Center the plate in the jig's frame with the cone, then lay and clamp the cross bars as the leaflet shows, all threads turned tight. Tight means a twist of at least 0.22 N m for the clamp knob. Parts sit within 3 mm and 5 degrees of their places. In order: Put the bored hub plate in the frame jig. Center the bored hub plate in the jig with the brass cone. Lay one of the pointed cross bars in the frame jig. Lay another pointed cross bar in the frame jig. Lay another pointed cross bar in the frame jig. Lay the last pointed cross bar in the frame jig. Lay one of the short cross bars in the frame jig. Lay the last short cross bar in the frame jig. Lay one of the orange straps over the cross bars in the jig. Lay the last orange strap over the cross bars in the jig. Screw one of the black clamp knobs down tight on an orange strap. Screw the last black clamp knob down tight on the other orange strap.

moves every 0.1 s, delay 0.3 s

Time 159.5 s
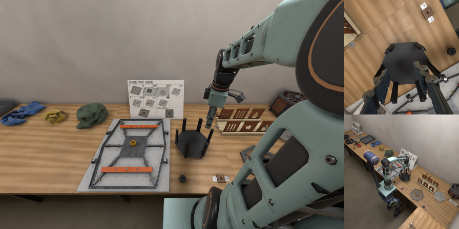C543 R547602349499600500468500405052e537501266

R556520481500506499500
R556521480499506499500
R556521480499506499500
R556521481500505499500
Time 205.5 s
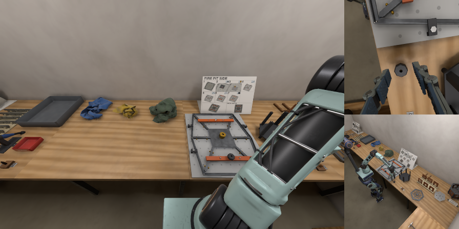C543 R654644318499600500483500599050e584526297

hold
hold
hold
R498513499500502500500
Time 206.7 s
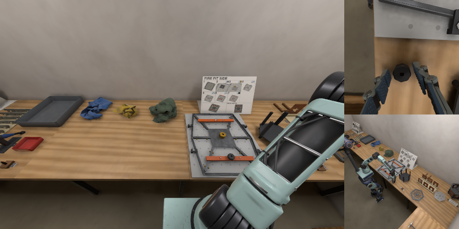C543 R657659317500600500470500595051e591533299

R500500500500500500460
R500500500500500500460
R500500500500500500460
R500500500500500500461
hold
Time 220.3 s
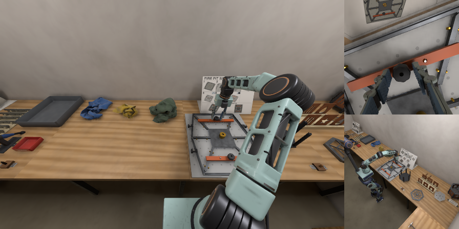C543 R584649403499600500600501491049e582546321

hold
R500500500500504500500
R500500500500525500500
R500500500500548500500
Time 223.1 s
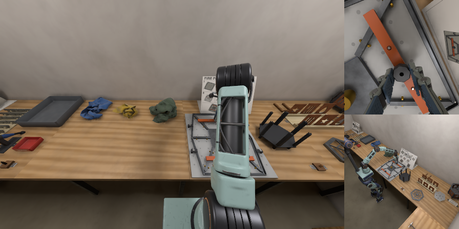C543 R584650402500600500534500594034e547541332

R499500500499561501500
R498500500499560501500
R498500500499561501500
R498500500499556501500
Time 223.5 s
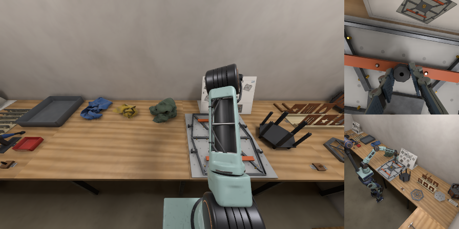C543 R584650402500600501595500532034e541543334

R498500500499536501500
R498500500499513501500
hold
hold
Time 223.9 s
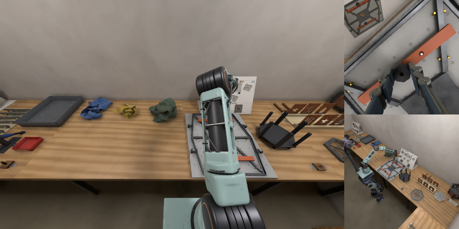C543 R584650402500600501587500451034e535546336

R498500500500500501515
hold
hold
hold
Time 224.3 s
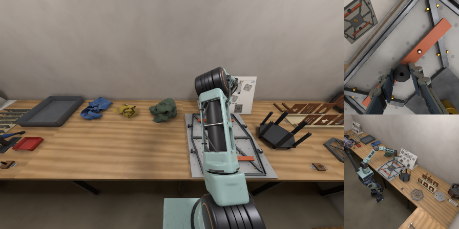C543 R584650402500600500585500447034e535547337

R501501499499495500500
R500501500500474500500
R500500500500453500500
R501499500500443500500
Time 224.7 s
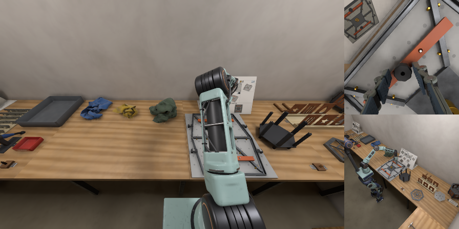C543 R584650403499600500585501448049e535547337

R500499500501439500500
R500500500501439500500
R500500500500440500500
R500500500500440500500
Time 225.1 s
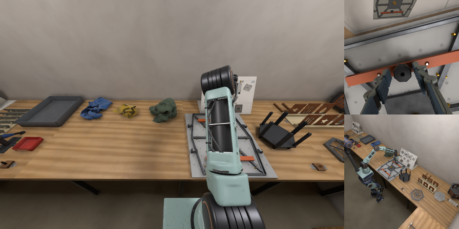C543 R584650403500600500600500502049e539545336

R500500500500440501500
R501500500501439501500
R501500500501440500500
R500500499500441500500
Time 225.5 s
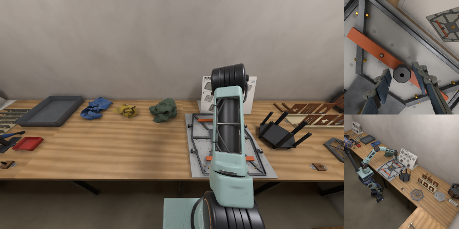C543 R584650402500600500551500586049e545542333

R499499500500440500500
R501500500501440500500
R500500500501439500500
R500500500500439500500
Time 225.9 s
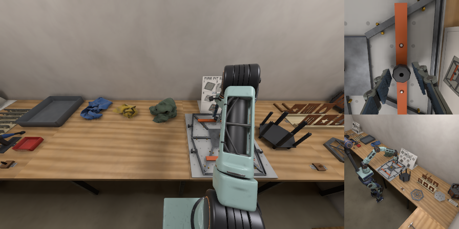C543 R584650402499600500464500593049e551540331

R500500500500439500500
R500501500500440500500
R500500500500441500500
R500500500500441500500
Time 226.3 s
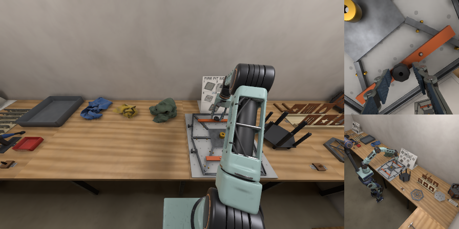C543 R584650403499600500404499529049e558539329

R501500500500440500500
R501500500500440500500
R500500500501439500500
R500500499500440501500
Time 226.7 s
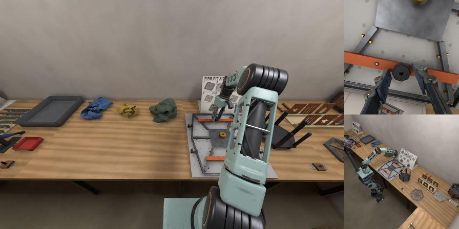C543 R584650403500600500417500444049e564540327

R500500500500440500500
R500500501500441500500
R500501500500440500500
R501500500501440500500
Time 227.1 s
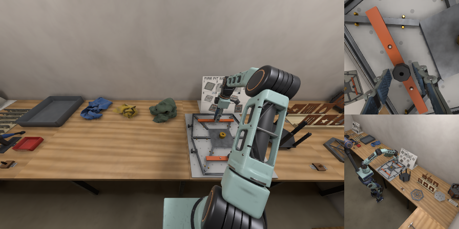C543 R584650403499600500493500400049e571541324

R500500499500439500500
R500500499500440500500
R500501500500445500500
R500500500500465500500
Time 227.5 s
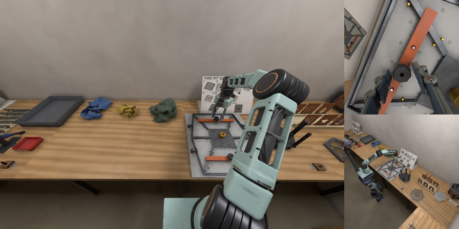C543 R584650403500600500566500425049e577543322

R500500500500487501500
hold
hold
R500500500500500500460
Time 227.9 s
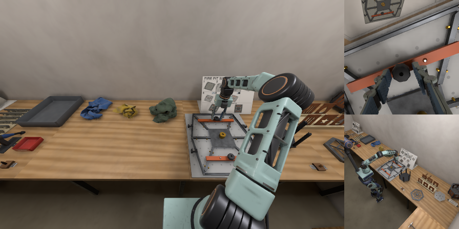C543 R584650402500600500600500491049e582546321

R500500500500500499460
R500500500500500500460
R500500500500501500460
R501500500500501500465
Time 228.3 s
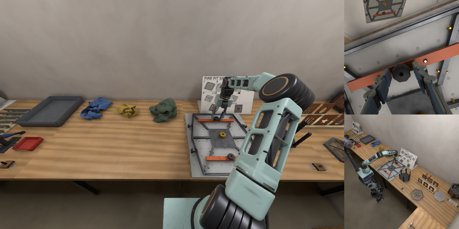C543 R584650402499600500600501491047e582546321

hold
R500500500500504500500
R500500500500525500500
R500500500500547500500
